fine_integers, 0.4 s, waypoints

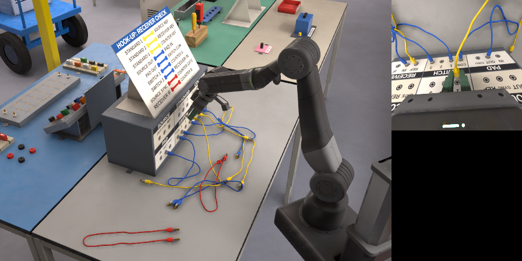R 594 259 174, 36 30 -88, -63 78 1, 14. Camera -656 863 1136, 72 -36 -60, -44 -90 0
59359,25940,17380,-8909,25199,2303,1366

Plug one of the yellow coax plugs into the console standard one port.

60670,26517,16872,-9038,25144,2222,0
